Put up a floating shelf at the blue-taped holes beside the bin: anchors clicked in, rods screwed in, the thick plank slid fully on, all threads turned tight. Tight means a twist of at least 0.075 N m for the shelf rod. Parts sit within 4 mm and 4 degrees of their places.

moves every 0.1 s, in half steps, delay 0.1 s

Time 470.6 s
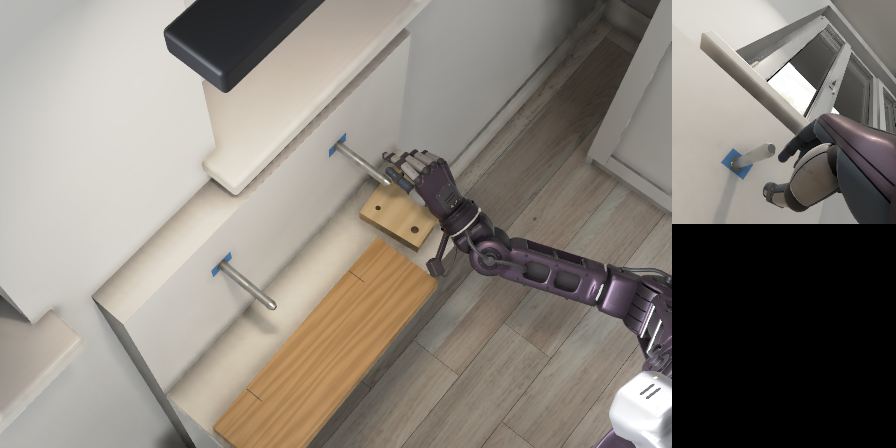C564 R520832435425514564490401509011t513523604i513557605m505537562r492534555l482533549e618847384

R485498469518498520500t500501500i499498500m500500501r499500500l500500501
R480498470512500514500t500503499i500497499m501500500l500499500
R482500480t500497501i499502501m500500501
Rt500503499i500496499m500500499l500500499
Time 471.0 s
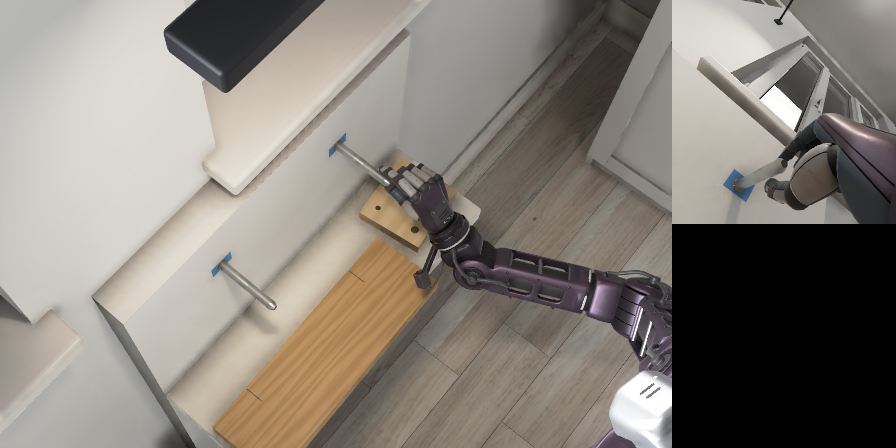C564 R517831430424500565500400500008t513524604i513554605m506536562r491533555l482532550e614849383

Rt501509498i501491498m500500497r500500498l501501498
Rt500500501i500501500m500500501r500500501l500500501
R500498497m500500501
Rt499500500i500499500r500500501l500500501
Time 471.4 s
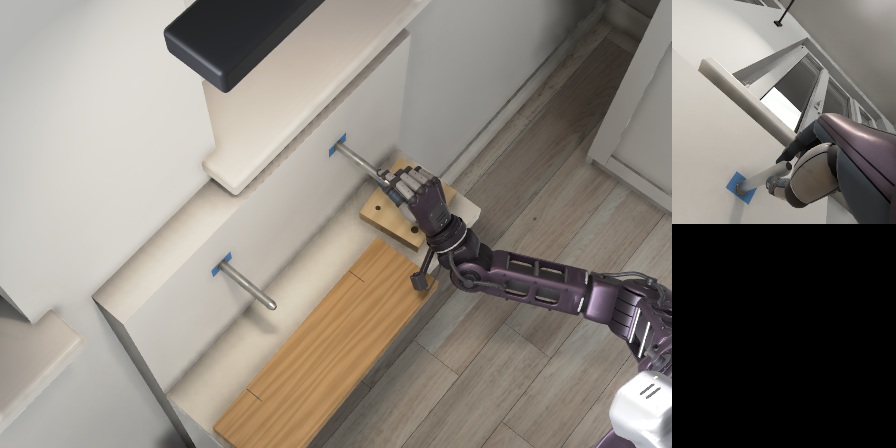C564 R517832430424500565500400500007t513525604i513554605m505536562r491533555l482533550e614849383

Rt500509497i501490497m500500498r500501498l501501498
Rt501515495i502485495m500500497r500500497
Rt500499501i499503501m500500501r500500501l500500501
Rt500503500i500498500m500500501r500500501l500500501
Rt501509498i501493498m500500499r500501499l500500499
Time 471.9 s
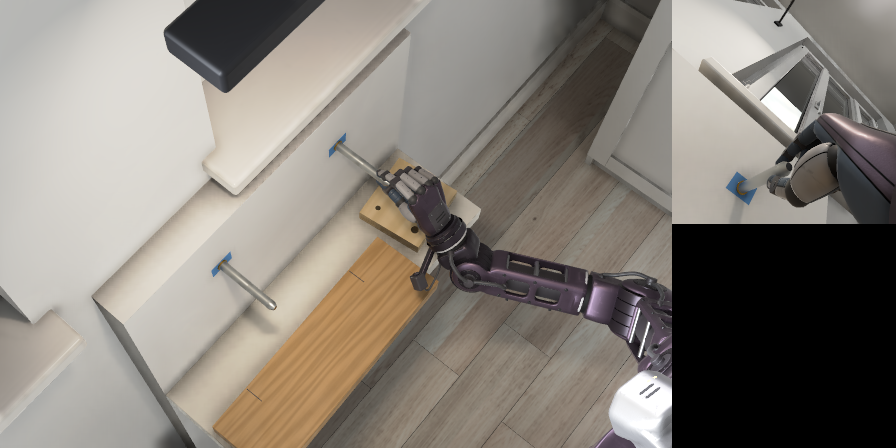C564 R517831430424500565500400500003t512528604i513551605m506536561r491534555l482533550e614849383

Rt502513496i502488496m500500497r500500497
hold
Rt501514496i502488496m500500497r500500498l501501498
Rr500500498
Rm500500497r500500498l501500498
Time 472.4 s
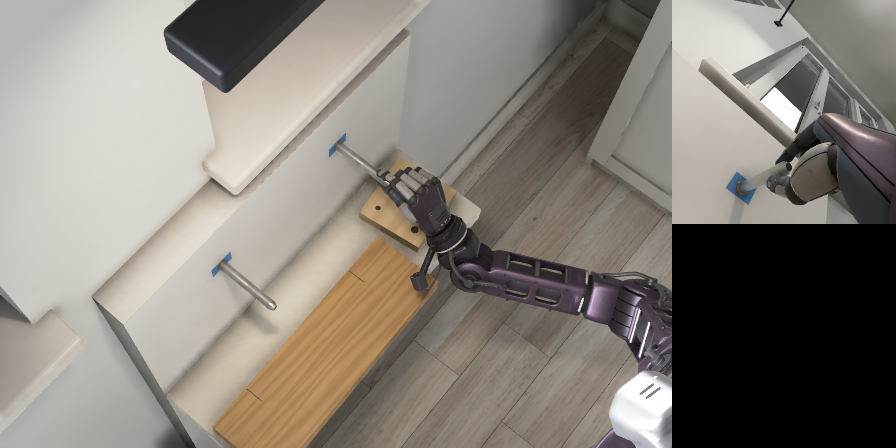C564 R517831430424500565500400500002t512529604i513550605m506537557r491534552l482534546e614849383

Rt502513495r500500498l500500498
hold
Rm500500498r500501498l500500498
hold
hold
Rm500501499r500501499l500501499
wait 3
Rm500500499r500501499
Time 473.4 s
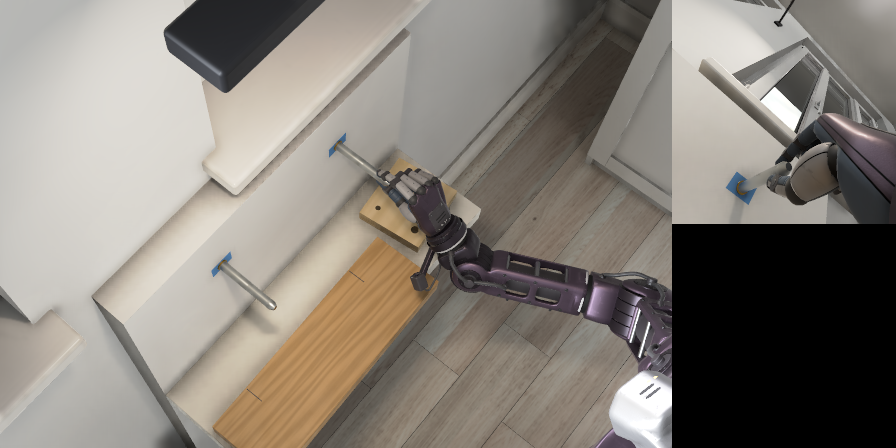C564 R517831430424500565500400500002t513529604i513550605m506537552r492536547l482535543e614849383

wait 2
Rt501508497i501493497m500500501r500499501l500500501
Rt500496500i500504500m500500503r500499502
Rt499495500i501505500r500499503l500499502
Rt495497500i505503500m500500503
Rt491501500i508499500r500500502l501499502
Rt490505500i509496500m500500502
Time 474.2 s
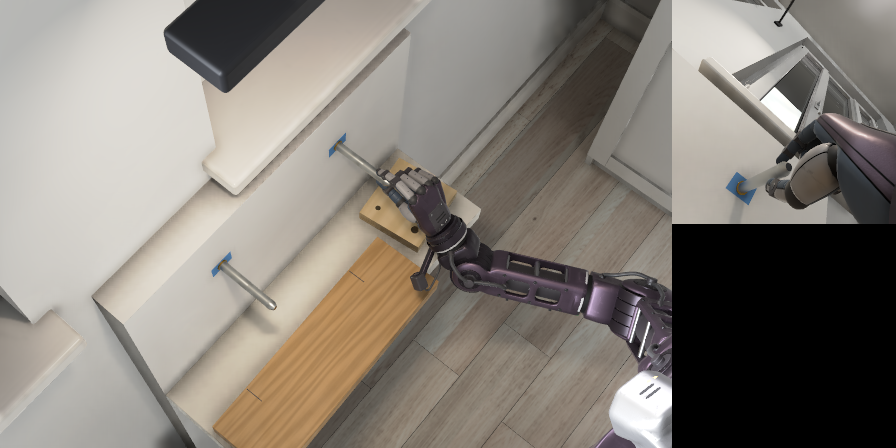C564 R517831430424500565500400500008t510525604i516554604m506537556r492535550l482534545e614849383

Rt493506500i506495500r500500501
Rt501509500i501492499r500500501
Rt509512498i496488496m500500501l500500501
Rt512514497i493485495r500500501
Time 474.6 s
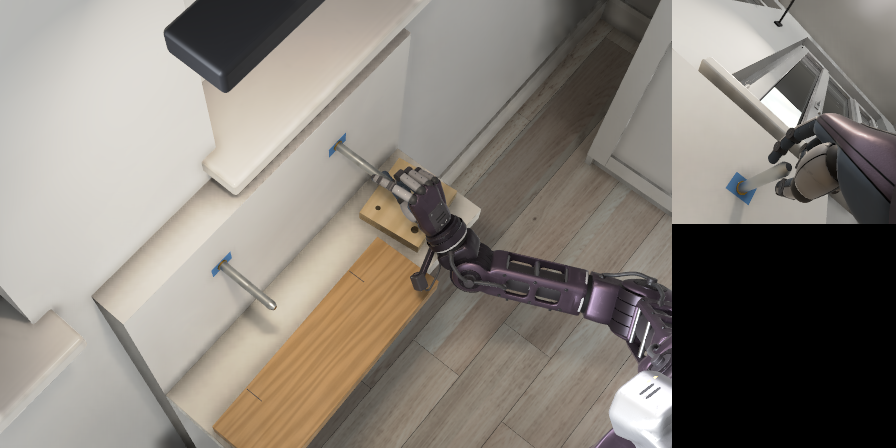C564 R517831430424500565500400500000t503532604i523547604m506537557r492535551l482534546e614849383

Rt513509498i495490496
Ri496490496
Rt514510497i498490496
Rt513511496i497489495m500500501
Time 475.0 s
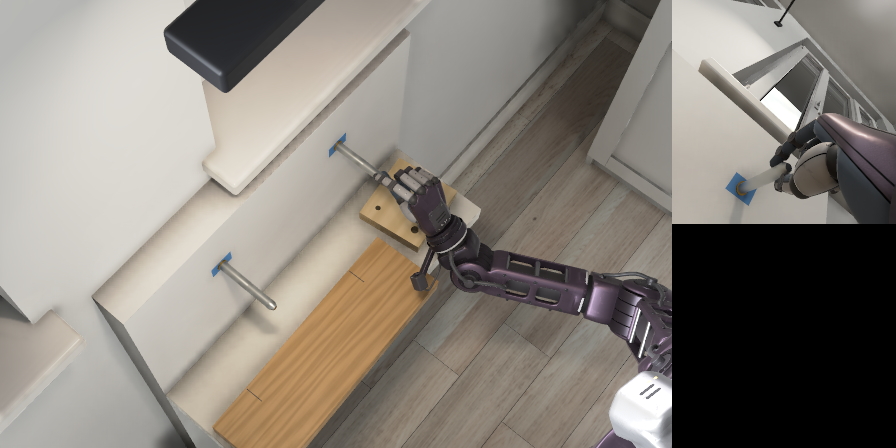C564 R517831430424500565500400500000t505532604i519547605m506537558r492535552l482534547e614849383

Rt513512495i497488494r500500501
Rt513513495
Rt514514494
hold
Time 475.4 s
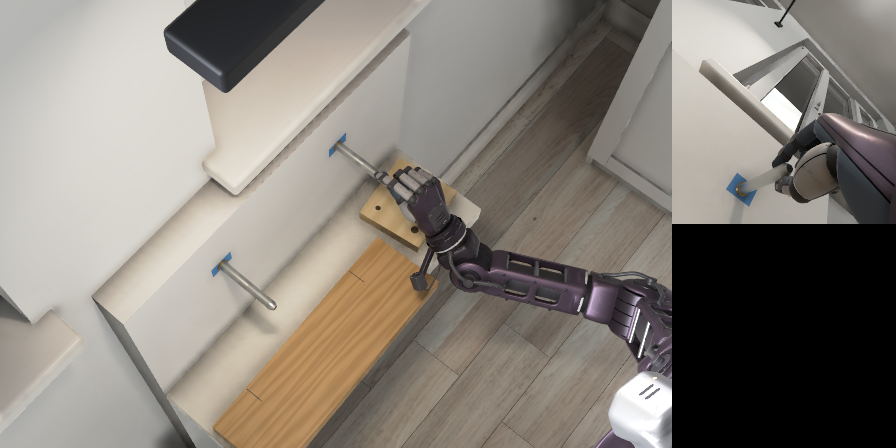C564 R516831430424500565500400500000t504531603i516547604m506537559r492535553l482534547e614849383

hold
Rt510497501i497504500
Rt509494501i496507500
Rt509494501i497507500
Rt501497500i502503500
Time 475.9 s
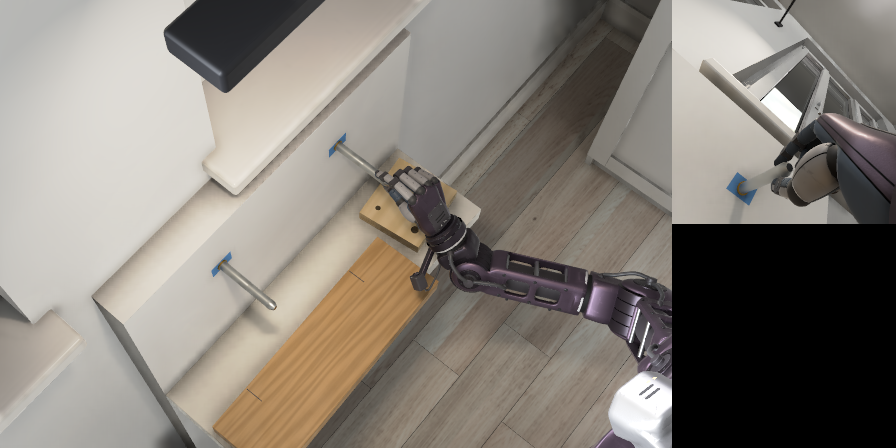C564 R517832430424500565500400500005t511527604i513552604m506537559r492535553l482534547e614849383

Rt494500500i507500500
Rt489503500i509496500
Rt490505500i509495500
Rt496507500i503493500
